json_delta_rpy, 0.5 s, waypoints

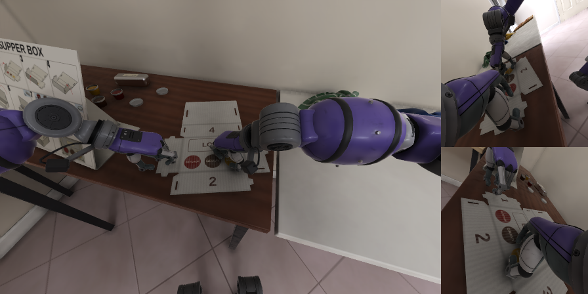R 447 -46 800, 0 -1 -100, 73 68 0, 18, tips 17 24 106, 17 70 108, 6 44 74, -10 40 66. L 433 137 824, 2 -15 -99, -10 98 -15, 18, tips 17 -24 107, 17 -70 108, 6 -43 74, -10 -40 66. Base. Head -5 50. Camera 196 -7 1174, 64 -6 -77, -9 -100 0

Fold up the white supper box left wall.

{"right": {"position": {"x": -0.5, "y": 0.1, "z": -9.3}, "rotation": {"roll": 0.0, "pitch": 0.0, "yaw": 0.1}, "grip": 0.12, "thumb": {"thumb_x": -0.2, "thumb_y": 4.8, "thumb_z": -0.7}, "index": {"index_x": 0.1, "index_y": -3.7, "index_z": -1.2}, "middle": {"middle_x": 0.0, "middle_y": 0.0, "middle_z": -3.0}, "ring": {"ring_x": 0.0, "ring_y": 0.0, "ring_z": -2.5}}, "left": {"position": {"x": 17.1, "y": 10.2, "z": 2.2}, "rotation": {"roll": 0.3, "pitch": 0.1, "yaw": -0.4}, "grip": 0.19, "thumb": {"thumb_x": -0.2, "thumb_y": 0.0, "thumb_z": -0.2}, "index": {"index_x": -0.4, "index_y": -0.7, "index_z": 0.7}, "middle": {"middle_x": 0.0, "middle_y": 0.0, "middle_z": 0.3}, "ring": {"ring_x": 0.0, "ring_y": 0.0, "ring_z": 0.3}}, "base": {"forward": 0.0, "left": 0.1, "turn_left": 0.0}}
